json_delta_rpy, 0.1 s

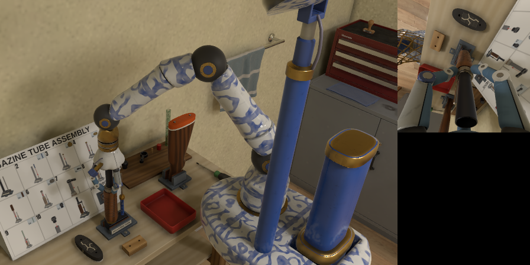R 413 320 188, 0 0 -100, 100 -10 0, 29, tips 0 -21 147, 23 10 147, -19 12 146. Base. Camera -487 926 1095, 56 -62 -54, -71 -70 7

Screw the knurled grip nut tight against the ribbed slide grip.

{"arm": {"position": {"x": -0.8, "y": -0.2, "z": 0.5}, "rotation": {"roll": 0.0, "pitch": -0.2, "yaw": 11.5}, "grip": 0.23, "thumb": {"thumb_x": 0.0, "thumb_y": -1.4, "thumb_z": 0.0}, "middle": {"middle_x": -1.4, "middle_y": 0.3, "middle_z": 0.4}}}
